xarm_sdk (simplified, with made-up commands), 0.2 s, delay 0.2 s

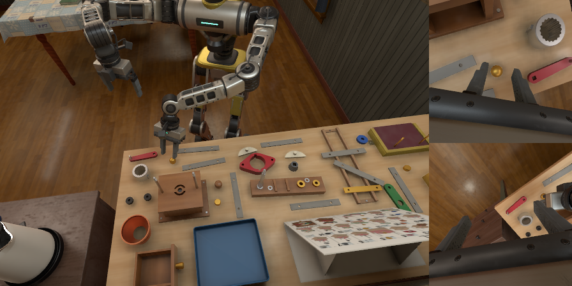R 501 -202 270, 0 0 -100, 0 100 0, 110. L 598 -28 66, 42 -5 -91, -10 -99 1, 42. Base. Camera 1001 323 827, -54 -21 -82, -30 95 -4
right.set_servo_cartesian([501.1, -201.8, 270.2, 180.0, 0.0, 180.0])
right.set_gripper_position(850)
left.set_servo_cartesian([598.0, -28.0, 66.0, 179.6, -24.8, -5.6])
left.set_gripper_position(323)
base.move(0.0, 0.0, 0.0)

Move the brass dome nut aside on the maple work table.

right.set_servo_cartesian([501.1, -201.7, 270.1, 180.0, 0.0, 180.0])
left.set_servo_cartesian([598.0, -26.1, 53.8, 179.7, -24.9, -5.7])
